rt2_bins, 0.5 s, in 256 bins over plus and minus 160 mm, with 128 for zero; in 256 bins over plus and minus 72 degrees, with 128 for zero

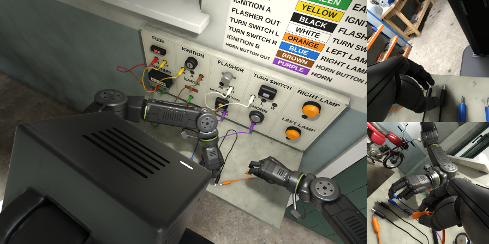R 423 -142 147, 16 48 -86, 6 87 49, 3, tips 11 30 105, 20 45 105, 5 47 105, -9 36 47, -18 35 43. L 398 -1 58, 0 0 -100, 71 70 0, 21, tips 13 -23 105, 19 -56 106, 5 -56 105, -8 -34 55, -18 -33 50. Base. Camera 79 -82 868, 47 26 -84, 48 -88 -1

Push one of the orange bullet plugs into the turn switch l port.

0 128 131 129 128 128 128 255 128 128 128 128 128 128 128 128 128 128 128 128 128 128 128 128 131 128 128 128 128 189 128 128 128 128 128 128 128 128 128 128 128 128 128 128 128 128 115 128
